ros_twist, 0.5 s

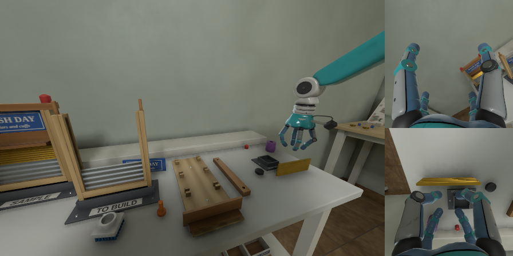R 307 -640 106, 1 1 -100, 91 43 1, 39, tips 0 -26 123, 26 0 123, 0 26 123, -26 0 123. L 388 323 533, 93 -36 -7, -36 -93 8, 126, tips 0 73 123, 73 0 123, 0 -73 123, -73 0 123. Base. Head -34 17. Camera 153 -53 318, 79 -54 -30, -57 -82 0

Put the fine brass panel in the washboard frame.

right_twist: {linear: {x: -0.002, y: -0.008, z: -0.024}, angular: {x: 0.00, y: 0.00, z: 0.00}}
right_gripper: {position: 0.039}
right_thumb: {thumb_x: 0.000, thumb_y: 0.000, thumb_z: 0.000}
right_index: {index_x: 0.000, index_y: 0.000, index_z: 0.000}
right_middle: {middle_x: 0.000, middle_y: 0.000, middle_z: 0.000}
right_ring: {ring_x: 0.000, ring_y: 0.000, ring_z: 0.000}
left_twist: {linear: {x: 0.000, y: 0.000, z: 0.000}, angular: {x: 0.00, y: 0.00, z: 0.00}}
left_gripper: {position: 0.126}
left_thumb: {thumb_x: 0.000, thumb_y: 0.000, thumb_z: 0.000}
left_index: {index_x: 0.000, index_y: 0.000, index_z: 0.000}
left_middle: {middle_x: 0.000, middle_y: 0.000, middle_z: 0.000}
left_ring: {ring_x: 0.000, ring_y: 0.000, ring_z: 0.000}
cmd_vel: {linear: {x: 0.000, y: 0.000}, angular: {z: 0.000}}
head: {pan: 0.00, tilt: 0.00}
